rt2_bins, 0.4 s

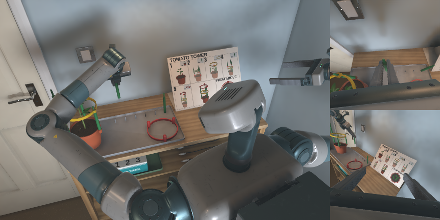R 356 -479 343, 86 34 -37, 40 -92 8, 128. L 765 118 263, 63 -9 -77, -13 -99 1, 12. Base. Camera -229 316 881, 71 -32 -63, -44 -89 -5

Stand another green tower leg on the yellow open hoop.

0 128 128 128 128 128 128 0 135 193 166 128 128 148 255 128 128 128
